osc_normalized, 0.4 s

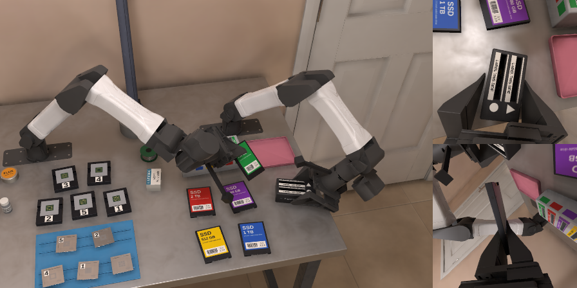R 296 262 140, -52 82 -24, -31 -44 -84, 6. L 363 406 22, -17 -52 -83, -95 31 1, 75. Camera 1187 -56 1109, -68 19 -71, 22 97 4

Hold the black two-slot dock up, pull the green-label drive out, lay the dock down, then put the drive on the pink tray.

[-0.144, 0.047, -0.086, 0.041, -0.209, 0.106, 1.00, -0.004, -0.003, -0.006, -0.004, 0.007, 0.000, -0.99]
